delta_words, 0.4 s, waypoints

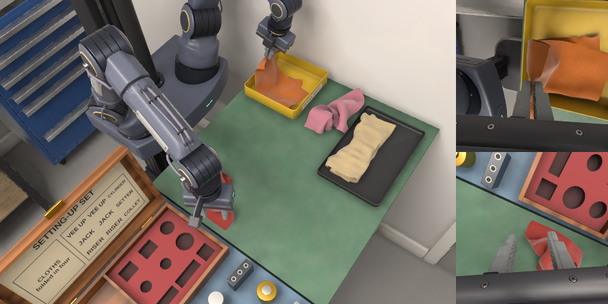R -129 919 433, 0 100 0, -99 0 15, 42. L 36 943 1000, -22 96 17, 75 27 -60, 4. Camera 1091, -9 83 55, 99 10 0

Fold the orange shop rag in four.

R right 0 tipaway 0 L left 5 down 10 away 4 tipaway 0 close 4
